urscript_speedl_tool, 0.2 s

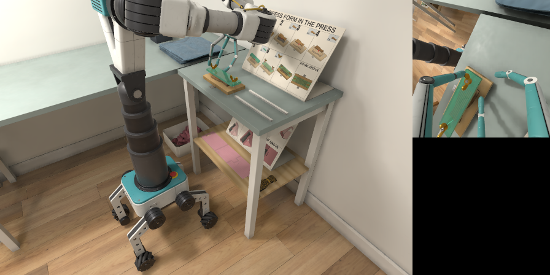R 31 536 1216, -42 88 -23, 76 48 43, 79, tips 0 -49 200, 38 22 199, -38 22 199. Base. Camera 1382, -3 63 77, 100 5 0

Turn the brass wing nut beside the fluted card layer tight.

speedl(in_tool([-0.002, 0.042, -0.023, 0.00, 0.00, 0.00]), a=5)
rq_move(143)
set_thumb([0.000, 0.012, 0.000])
set_index([0.000, 0.000, 0.000])
set_middle([0.000, 0.000, 0.000])
set_base([0.000, 0.000, 0.00])
